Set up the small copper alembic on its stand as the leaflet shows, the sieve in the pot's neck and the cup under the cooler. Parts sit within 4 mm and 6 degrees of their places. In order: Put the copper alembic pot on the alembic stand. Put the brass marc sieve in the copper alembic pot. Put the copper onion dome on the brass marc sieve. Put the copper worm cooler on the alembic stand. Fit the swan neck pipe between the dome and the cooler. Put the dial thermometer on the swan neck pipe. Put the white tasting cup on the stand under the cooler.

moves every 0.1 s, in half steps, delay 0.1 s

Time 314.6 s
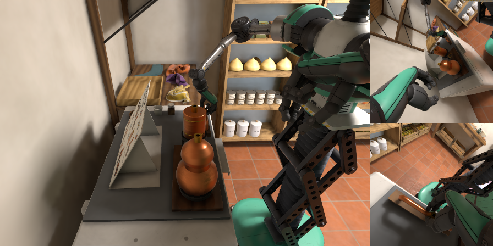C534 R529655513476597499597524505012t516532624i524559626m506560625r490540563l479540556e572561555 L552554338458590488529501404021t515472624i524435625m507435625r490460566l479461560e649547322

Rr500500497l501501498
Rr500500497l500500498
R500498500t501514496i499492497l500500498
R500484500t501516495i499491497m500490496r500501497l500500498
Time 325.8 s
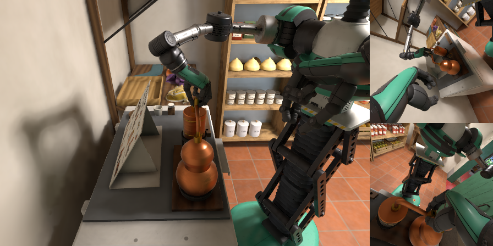C534 R513592422499600504600501497009t514533624i523556625m506558625r489543556l478542551e533545487 L552554338458590488529501404021t515472624i524435625m507435625r490460566l479461560e641559329

R502510499
R502510499
R500510500
R500510500
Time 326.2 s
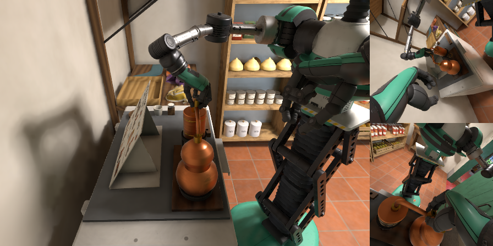C534 R513594422500600505600501497009t514533624i523556625m506558625r489543556l478542551e533545486 L552554338458590488529501404021t515472624i524435625m507435625r490460566l479461560e641559329

R500510500
hold
hold
R501500502
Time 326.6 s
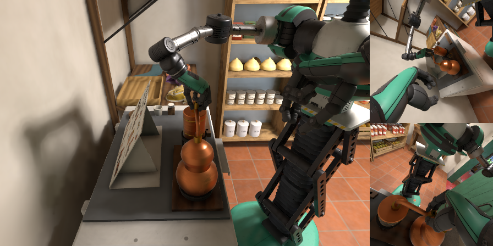C534 R513596422499600505600501497009t514533624i523556625m506558625r489543556l478542551e533546486 L552554338458590488529501404021t515472624i524435625m507435625r490460566l479461560e641559329

R501504502t501517494i499495498m500489494
R501508502
R498508501
hold
R501498502
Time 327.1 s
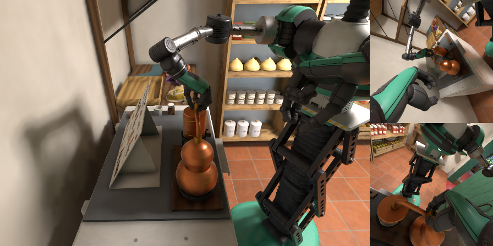C534 R513596422499600504600501497009t515533624i523556624m506558625r489543556l478542551e532546486 L552554338458590488529501404021t515472624i524435625m507435625r490460566l479461560e641559329

hold
R498500501
hold
R501500502
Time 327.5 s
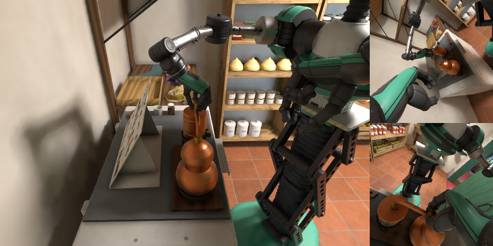C534 R513596422500600505600501497009t515533624i523556625m506558625r489543556l478542551e532546486 L552554338458590488529501404021t515472624i524435625m507435625r490460566l479461560e641559329

hold
Rt501510497i499497499m500493497
Rt500502500i500499500m500499500
R500498503t500499500i500501500m500501500
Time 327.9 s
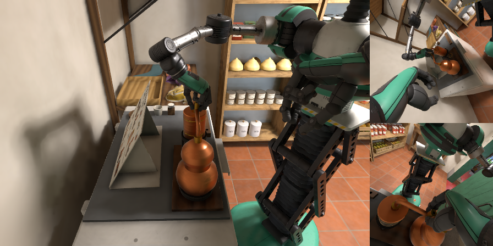C534 R513596422499600505600501497010t515533624i523557625m506559625r489543556l478542551e532546486 L552554338458590488529501404021t515472624i524435625m507435625r490460566l479461560e641559329

Rt500499500i500502500m500502500
R501492502t500498500i500502500m500502500
R500476500t500498500i500503500m500502500
R500458507500502500500t500493499i500509500m500508499r500499502l500499502
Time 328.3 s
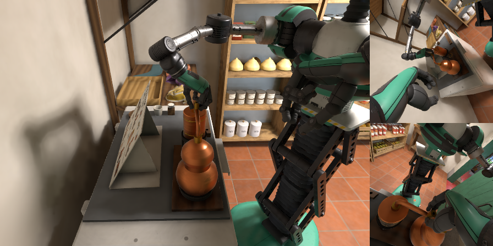C534 R513595422499600505600501497015t515530624i523559625m506561625r489543556l478542551e532546486 L552554338458590488529501404021t515472624i524435625m507435625r490460566l479461560e641559329

R499450526498504501500t500488500i500515501m500513500r500499504l501498503
R495458551497508502500t500484500i500518501m500517500r501497505l501498506
R491488580497514502500t500482500i500519500m500518500r500499506l500500504
R488514600497518502500t501488500r500500504l500500503
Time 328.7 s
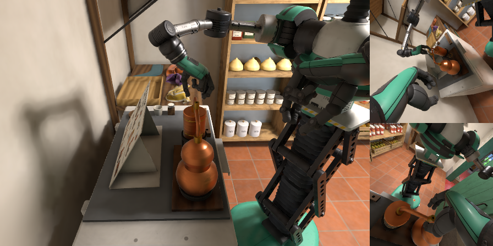C534 R512586429498600503600502492044t514517624i523576626m506577625r490540560l479540555e532543493 L552554337458590488529501404021t515472624i524435625m507435625r490460566l479461560e641559329

R487526608497520502500m500507500r500500504l500500502
R487528608496520501500r500500502
R487528605497520502500i500501500r500500502l500500501
R486528604497518502500l500500501
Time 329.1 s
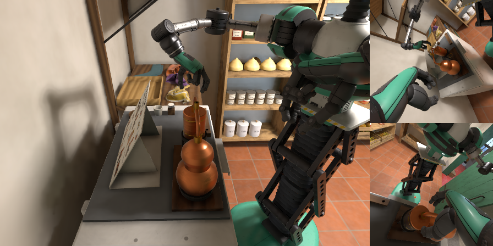C534 R509592452497600500597503478064t515507624i523586625m507586625r490540565l478540558e535545516 L552554338458590488529501404021t515472624i524435625m507435625r490460566l479461560e641559329

R486530604495518504500r500500501
R484534605495520504500
R483536603497520502500l501499501
R482538602497520502500
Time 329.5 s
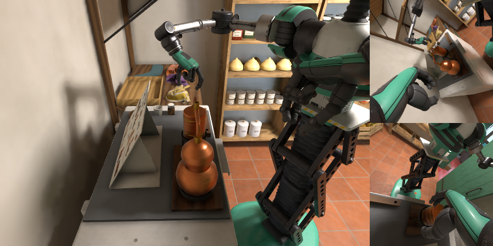C534 R505598473494600497593505464064t515507624i523586625m507586625r490540566l478540559e543549535 L552554338458590488529501404021t515472624i524435625m507435625r490460566l479461560e641559329

R483540599495522504500
R483542599495522504500
R480544598496520505500
R479546597496522505500
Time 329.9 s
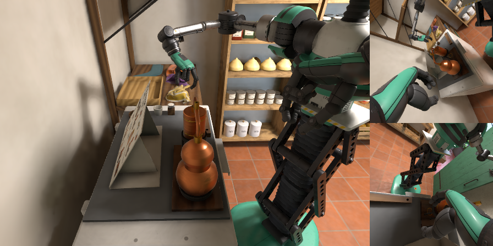C534 R501607494491599495586505450064t515507624i523586625m507586625r490540566l479539560e552552547 L552554338458590488529501404021t515472624i524435625m507435625r490460566l479461560e641559329

R477548595496524505500
R475550592495526504500
R473556586495530506500
R470560578493534507500
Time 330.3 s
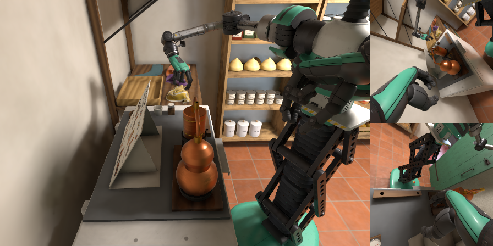C534 R496618514487599493576505435064t515507624i523586625m507586625r490540566l479539560e558553553 L552554338458590488529501404021t515472624i524435625m507435625r490460566l479461560e641559329

R470562571493536507500
R470560564493536507500
R474554556493536507500
R476546549493536507500
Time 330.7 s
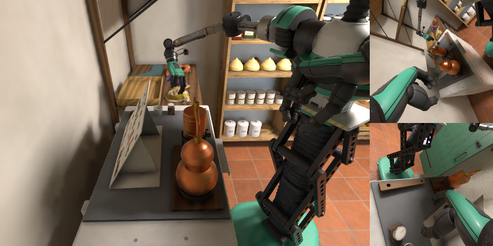C534 R489631528481598492556504417064t515507624i523586625m507586625r490540566l479539560e560555554 L552554338458590488529501404021t515472624i524435625m507435625r490460566l479461560e641559329

R480540544493536507500
R482542540493534507500
R484552536493532507500
R487556527495526506500
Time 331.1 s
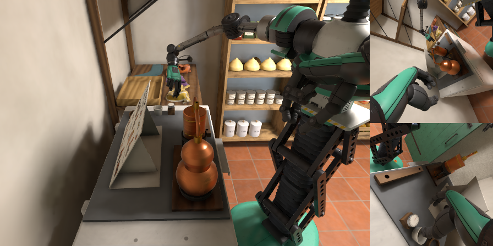C534 R485641537474596493533501406064t515507624i523586625m506586625r490540566l479539560e560557553 L552554338458590488529501404021t515472624i524435625m507435625r490460566l479461560e641559329

R491550514496514505500
R494536505
R497516500
hold
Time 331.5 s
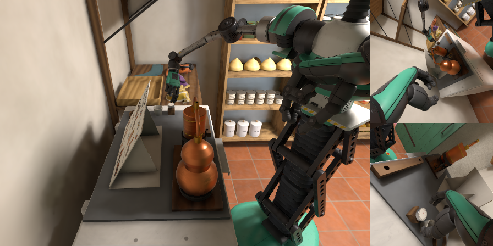C534 R483650540472596492524500403064t515507624i523586625m507586625r490540566l479539560e557561550 L552554338458590488529501404021t515472624i524435625m507435625r490460566l479461560e641559329

hold
hold
R500500500
Rt500503500i500498500m500498500
R500510497t500506500i500494500m500495500
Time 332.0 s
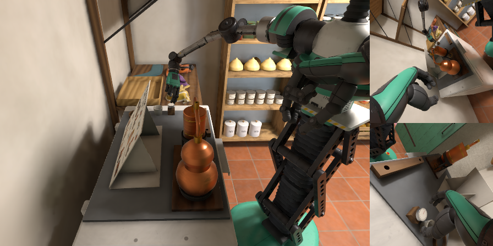C534 R483650540471596493524500403064t515507624i523586625m507586625r490540566l479539560e557561550 L552554338458590488529501404021t515472624i524435625m507435625r490460566l479461560e641559329

R501520494502500499500
R501530494t500505500i500495500m500495500
R498536494t500504500i500495500m500495500
R498534497500498500500t499504500i500495500m500495500
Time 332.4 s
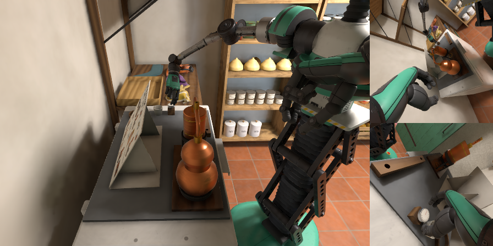C534 R483654539472596493524500403053t516513624i523580625m506581625r490540566l479539560e555563549 L552554338458590488529501404021t515472624i524435625m507435625r490460566l479461560e641559329

R496526498t499504500i500495500m500495500
R497514500t500504500i500496500m500495500
Rt500504500i500496500m500495500
Rt500504500i500496500m500495500
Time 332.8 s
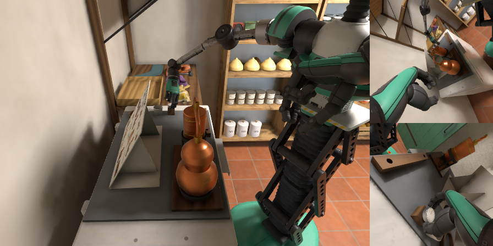C534 R483660539472596493525500403042t515518624i523574625m506575625r490540566l479539560e552568544 L552554338458590488529501404021t515472624i524435625m507435625r490460566l479461560e641559329

Rt500504500i500496500m500495500
Rt500500501i500496500m500498500
Rt500499500i500496500m500501500
Rt500503499i500501500m500498499
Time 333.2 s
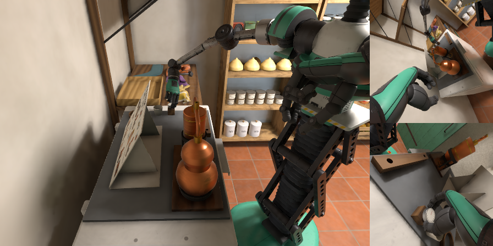C534 R483660539472596493525500403036t515519625i523570625m506571626r490540566l479539560e553568545 L552554338458590488529501404021t515472624i524435625m507435625r490460566l479461560e641559329

Rt501510499i500499500m500496499r500500499l500500499
Rt501513498i500497499m500494498r500500497l501500497
Rt501511498
Ri499494499m500493498r500500497l501500497
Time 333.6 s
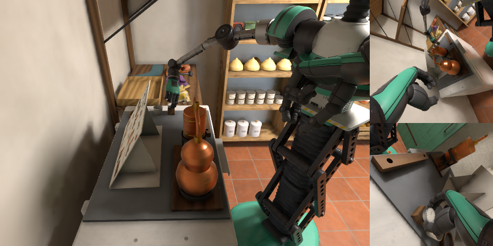C534 R482660539472596493525500403034t515521624i524570625m506571625r490540565l479539559e553568545 L552554338458590488529501404021t515472624i524435625m507435625r490460566l479461560e641559329

Rt500510498r500500497l501500497
Rt500511498m499493498
Rr500500497l500500498
Rt500512498r500500497l500500498
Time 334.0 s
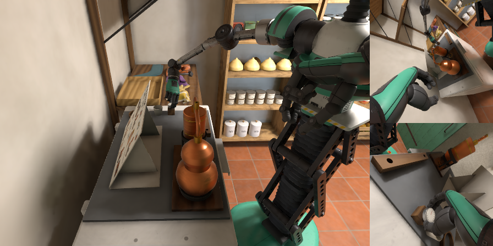C534 R482660539472596493525500403034t515521624i523569625m506570625r490540561l480539555e553568545 L552554338458590488529501404021t515472624i524435625m507435625r490460566l479461560e641559329

Rl500500498
Ri500494498m500493498r500501498l500501498
R500486500t501513497
R502468499r500501499
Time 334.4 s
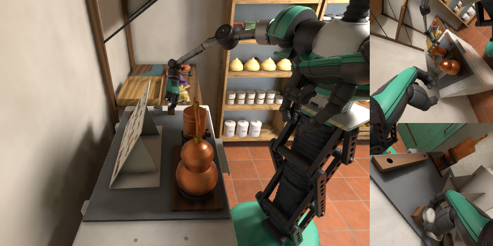C534 R483660539472596493525500403033t515521624i524569625m506570625r490540558l479540552e553568545 L552554338458590488529501404021t515472624i524435625m507435625r490460566l479461560e641559329

R503450498t501514497i499494499r499501499l500501499
R504438492
R504430475m500492498r500501499l500501499
R508428453499500498500t501515497i499493499r500501499
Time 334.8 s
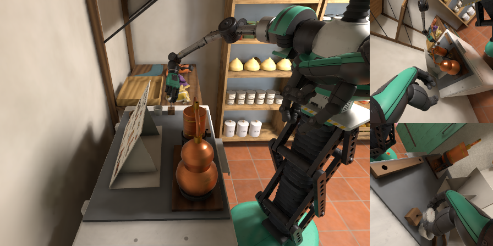C534 R483649537472596493525501403033t515521624i524569625m506570625r490541557l478541551e557561550 L552554338458590488529501404021t515472624i524435625m507435625r490460566l479461560e641559329

R510434431l500501500
R511440416r500501499
R513442409499502498500
R518442408
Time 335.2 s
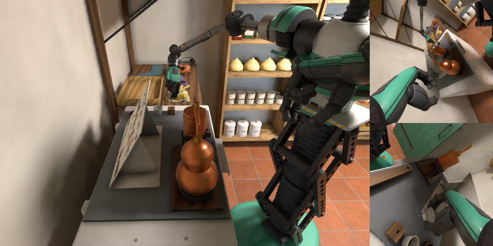C534 R485635522472596493525501403033t515521624i524569626m506570625r490542556l478542551e564555557 L552554338458590488529501404021t515472624i524435625m507435625r490460566l479461560e641559329

R522444408499500498500
R523442409
R524442411
R526442412
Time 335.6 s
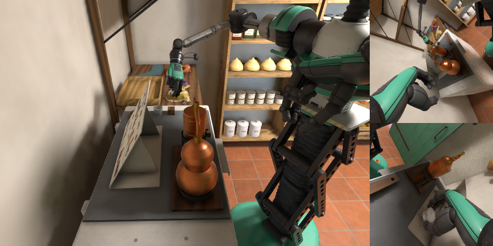C534 R489623503472596494524500403033t515521624i524569626m506570625r490543556l478542551e568552559 L552554338458590488529501404021t515472624i524435625m507435625r490460566l479461560e641559329

R527442411
R526442410499500498500
R523442409
R522442410
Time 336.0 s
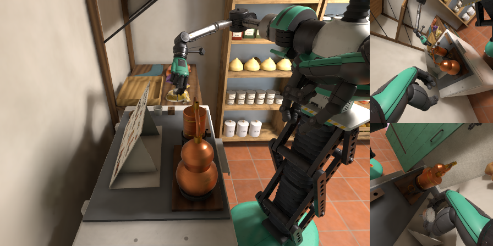C534 R495611484473596493524500403033t515521624i524569626m506570625r490543556l478542551e567551559 L552554338458590488529501404021t515472624i524435625m507435625r490460566l479461560e641559329

R522442410
R522442410
R523442409
R523442409499500498500e457494464 Le502500499
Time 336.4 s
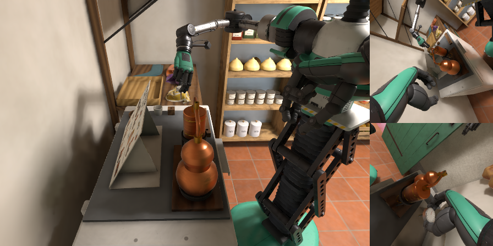C534 R500598466473596494524500403033t515521624i524569626m506570625r490543556l478542551e561552555 L552554338458590488529500404021t515472624i524435625m507435625r490460566l479461560e641559329

R523440409
R524440411
R527444411
R527442411
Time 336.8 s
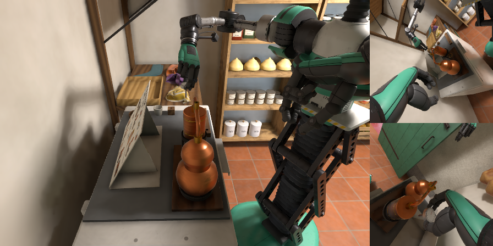C534 R505586447473596494524500403033t515521624i524569626m506570625r490543556l478542551e552550546 L552554338458590488529500404021t515472624i524435625m507435625r490460566l479461560e641559329

R528442413
R530442415
R529454420
R524472431e473480446
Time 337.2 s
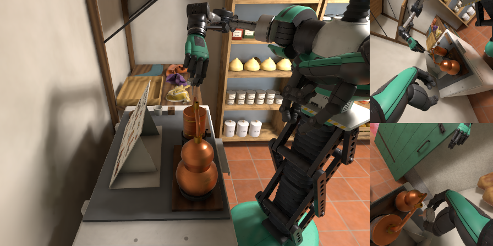C534 R511574428473596494524500403033t515521624i524569626m506570625r490543556l478542551e542547534 L552554338458590488529500404021t515472624i524435625m507435625r490460566l479461560e641559329

R516498457e486490471
R505518484e496500491
R502520499
hold
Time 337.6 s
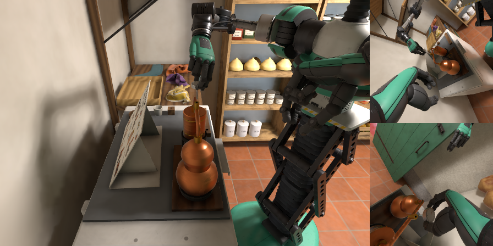C534 R514575420473596494524501403033t515521624i524569626m506570625r490543556l478542551e539545527 L552554337458590488529501404021t515472624i524435625m507435625r490460566l479461560e641559329

hold
R501500502
hold
R498502501502500499500
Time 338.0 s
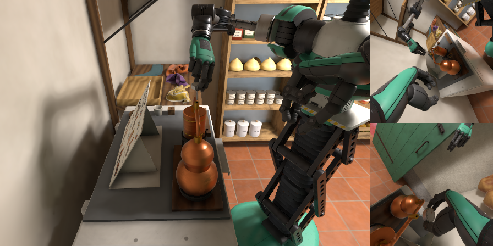C534 R514575421473596493524500403033t515521624i524569626m506570625r490543556l478542551e539546527 L552554338458590488529501404021t515472624i524435625m507435625r490460566l479461560e641559329

R498504504
R498508504500500497500
R500510503
R501510502
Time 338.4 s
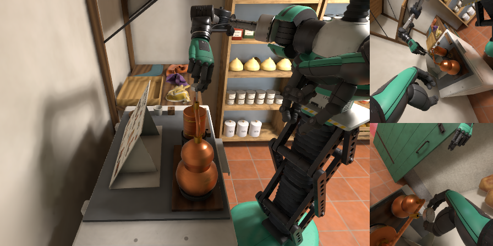C534 R514577421475597494524500403033t515521624i524569626m506570625r490543556l478542551e539546527 L552554338458590488529501404021t515472624i524435625m507435625r490460566l479461560e641559329

R500510500
R500512500
R500512500
R500510500
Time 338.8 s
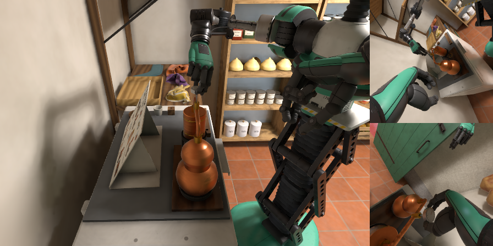C534 R514579421475597494524500403033t515521624i524569626m506570625r490543556l478542551e539547527 L552554338458590488529501404021t515472624i524435625m507435625r490460566l479461560e641559329

R500510500
R501510502
R503510500
R500512500
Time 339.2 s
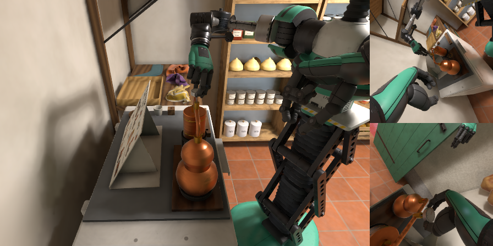C534 R514581421475597494524500403033t515521624i524569626m506570625r490543556l478542551e539548528 L552554338458590488529501404021t515472624i524435625m507435625r490460566l479461560e641559329

R500512500
hold
R500500500
hold
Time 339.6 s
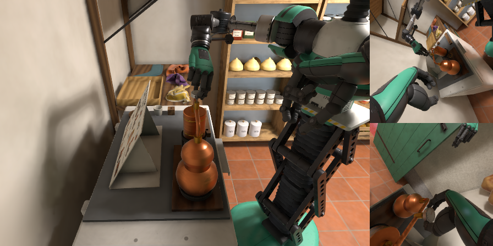C534 R514583421475596494524500403033t515522624i524569626m506570625r490543556l478542551e539548528 L552554338458590488529501404021t515472624i524435625m507435625r490460566l479461560e641559329

Ri499492498
R500500500
hold
hold
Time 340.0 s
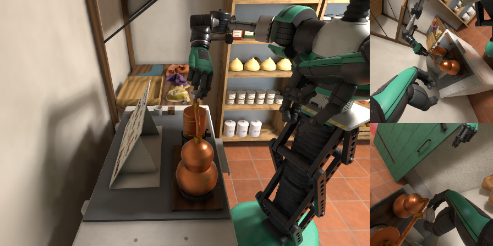C534 R514583421475597494524500403033t515521624i524569625m506570625r490543556l478542551e539548528 L552554338458590488529501404021t515472624i524435625m507435625r490460566l479461560e641559329

Rt501513498i499493498
Rt500506499i499497499m500497499
Rt500500499i500501500m500501500
Rt500499500
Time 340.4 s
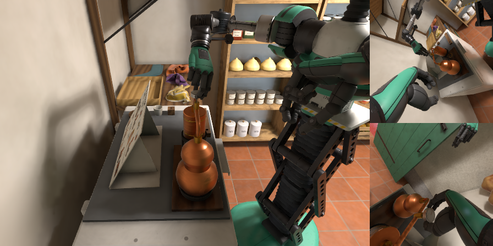C534 R514583421475597494524500403034t515521624i523569625m506570625r490543556l478542551e539548528 L552554338458590488529501404021t515472624i524435625m507435625r490460566l479461560e641559329

Rt500499500i500502500m500502500
Rt500498500i500502500m500502500
Rt500497500i500504500m500504500
Rt500491500i500511500m500510500r500500503l501498502
Rt500493500r500499504l500499503
